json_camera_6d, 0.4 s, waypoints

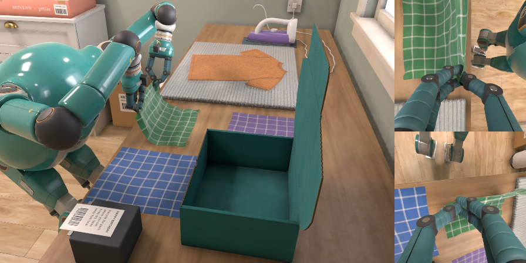R -193 -82 1088, -3 63 78, 22 -76 62, 0, tips 0 -5 145, 12 1 146, -12 2 146. L -148 -182 1257, -18 96 20, -96 -21 16, 0, tips 0 2 144, 12 -2 147, -12 1 145. Base. Camera 1382, 0 -85 -53
{"right": {"position": [-0.193, -0.082, 1.088], "rotation": [-0.974, -0.196, 0.114, 0.224, -0.755, 0.616], "gripper": 0.000, "thumb": [0.000, -0.005, 0.145], "index": [0.012, 0.001, 0.146], "middle": [-0.012, 0.002, 0.146]}, "left": {"position": [-0.148, -0.182, 1.257], "rotation": [-0.195, 0.163, -0.967, -0.965, -0.210, 0.159], "gripper": 0.000, "thumb": [0.000, 0.002, 0.144], "index": [0.012, -0.002, 0.147], "middle": [-0.012, 0.001, 0.145]}, "base": [0.000, 0.000, 0.000]}

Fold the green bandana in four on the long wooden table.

{"right": {"position": [-0.185, -0.080, 1.087], "rotation": [-0.974, -0.195, 0.117, 0.224, -0.744, 0.629], "gripper": 0.000, "thumb": [0.000, 0.024, 0.126], "index": [0.012, -0.024, 0.131], "middle": [-0.012, -0.019, 0.133]}, "left": {"position": [-0.142, -0.182, 1.256], "rotation": [-0.198, 0.190, -0.962, -0.965, -0.207, 0.158], "gripper": 0.001, "thumb": [0.000, -0.025, 0.125], "index": [0.012, 0.024, 0.132], "middle": [-0.012, 0.022, 0.132]}, "base": [0.000, 0.000, 0.000]}
